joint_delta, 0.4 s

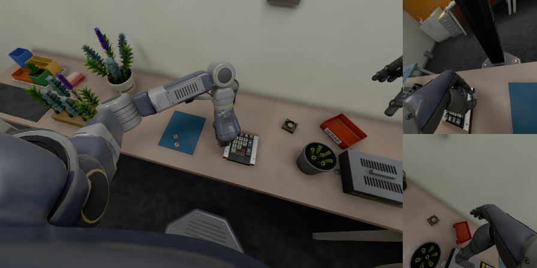R joints 59 81 -52 98 65 -96 25, 517 -314 1164, 0 0 -100, 100 0 0, 96, tips 15 -12 123, 21 106 124, 4 106 125, -13 107 122, -28 104 102. L joints 22 60 -73 80 89 -101 -90, 402 47 927, 8 6 -99, 83 56 10, 3, tips 15 -33 124, 16 -59 125, 6 -44 69, -10 -41 62, -21 -40 56. Torso joints 622. Base. Head 17 59. Camera 99 19 1468, 49 15 -86, 30 -95 0

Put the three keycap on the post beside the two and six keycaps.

R501499500501500501500500 L295567491337503477304497t500496499i500503499m500500500r500500500l500500500 T501 B500500500 E500500
